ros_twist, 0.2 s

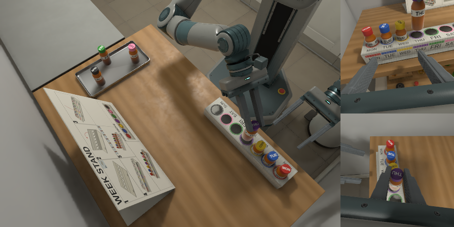R 614 221 162, 30 66 -69, 91 -41 0, 29. L 520 321 65, 87 -24 -44, -26 -96 0, 96. Base. Camera 981 246 835, -31 -33 -89, -65 76 -5

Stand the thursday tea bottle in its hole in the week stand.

right_twist: {linear: {x: 0.002, y: 0.005, z: -0.022}, angular: {x: 0.00, y: 0.00, z: 0.00}}
right_gripper: {position: 0.012}
left_twist: {linear: {x: 0.000, y: 0.000, z: 0.000}, angular: {x: 0.00, y: 0.00, z: 0.00}}
left_gripper: {position: 0.096}
cmd_vel: {linear: {x: 0.000, y: 0.000}, angular: {z: 0.00}}
